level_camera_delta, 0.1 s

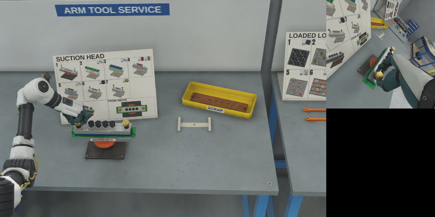R -396 1226 1185, 0 100 0, 100 0 10, 17, tips 10 30 123, 24 61 125, 6 64 125, -10 43 56, -22 42 51. Base. Camera 1379, -3 70 71, 100 5 0

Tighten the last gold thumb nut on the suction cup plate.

R502500497499501501485t508515496i499494498m500492497r500500500l500500500 B500500500
